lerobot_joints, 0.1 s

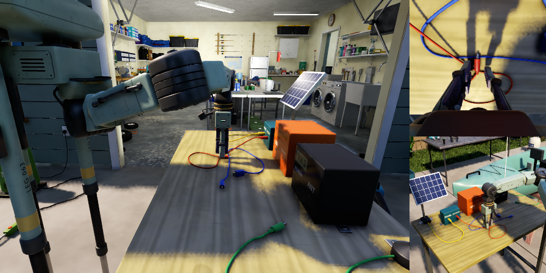R joints 40 107 -85 121 -73 86 -98, 603 156 832, 0 0 -100, -2 -100 0, 28. Torso joints 567. Base. Camera 575 -605 1118, -4 95 -29, 100 5 1
{"j1.pos": 40.0, "j2.pos": 106.8, "j3.pos": -84.5, "j4.pos": 120.6, "j5.pos": -72.8, "j6.pos": 86.0, "j7.pos": -98.1, "grip.pos": 23, "t1.pos": 566.7, "forward.pos": 0.0, "left.pos": 0.0, "turn_left.pos": 0.0}

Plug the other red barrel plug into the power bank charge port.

{"j1.pos": 39.8, "j2.pos": 106.2, "j3.pos": -85.6, "j4.pos": 121.0, "j5.pos": -74.0, "j6.pos": 85.4, "j7.pos": -98.1, "grip.pos": 23, "t1.pos": 566.8, "forward.pos": 0.0, "left.pos": -0.1, "turn_left.pos": 0.0}
